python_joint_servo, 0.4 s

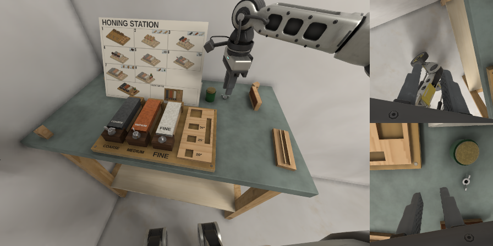R joints 98 37 -93 81 -84 93 139, 516 -194 105, 0 1 -100, 100 -7 0, 27. L joints 128 99 -107 129 -81 109 -106, 270 389 132, 0 0 -100, 67 -75 0, 30. Torso joints 391. Base. Head -5 48. Camera 118 -7 382, 66 -6 -75, -9 -100 0
right.servo_j([1.702, 0.639, -1.615, 1.419, -1.466, 1.619, 2.419])
right.gripper.move(0.027)
left.servo_j([2.232, 1.731, -1.872, 2.259, -1.416, 1.903, -1.842])
left.gripper.move(0.030)
torso.move(0.391)
base.move(0.000, 0.000, 0.000)
head.move(-0.087, 0.843)

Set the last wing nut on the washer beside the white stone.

right.servo_j([1.647, 0.528, -1.637, 1.033, -1.501, 1.579, 2.502])
left.servo_j([2.232, 1.731, -1.871, 2.260, -1.416, 1.904, -1.841])
